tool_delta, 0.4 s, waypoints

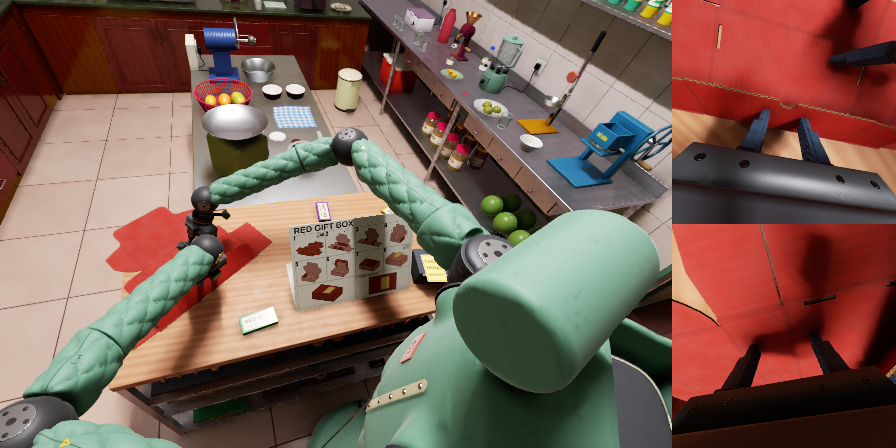R -373 989 697, -21 94 -27, 78 0 -62, 70. L -300 957 559, -19 97 16, 62 -1 78, 40. Base. Camera 1006, 10 75 66, 99 -13 0

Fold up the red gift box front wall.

R504504512500500499501 L489497487500501500500 B500500500
